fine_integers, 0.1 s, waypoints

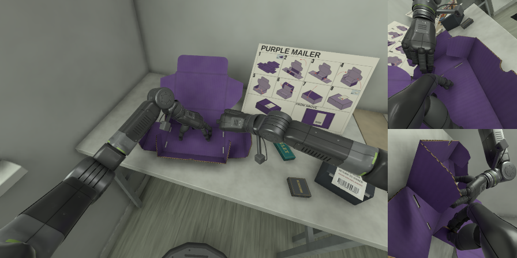R 573 -100 62, 73 0 -68, 5 100 6, 0, tips 13 42 124, 23 53 125, 7 53 125, -10 43 56, -22 42 51. L 534 25 16, 1 -3 -100, -8 100 -3, 96, tips 15 9 123, 24 -102 125, 7 -102 125, -10 -40 66, -21 -39 59. Base. Head 3 44. Camera 108 3 544, 67 4 -74, 5 -100 0
57261,-10016,6172,920,23238,418,0,1298,4158,12410,2265,5318,12523,663,5343,12458,-1015,4316,5571,-2210,4183,5068,53398,2475,1553,-1210,31309,-438,9600,1461,924,12319,2383,-10244,12544,715,-10237,12521,-966,-3997,6581,-2122,-3916,5926,0,0,0,524,7680

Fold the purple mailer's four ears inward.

55385,-9975,3961,929,24263,338,0,2007,7424,10675,1959,3727,11737,495,3732,11570,-1044,4256,5596,-2116,4096,5215,53420,2751,621,-1404,31366,-270,8192,1323,423,12420,2388,-10252,12562,503,-9733,12640,-971,-4008,6637,-2036,-3892,5855,2,13,2,583,7665
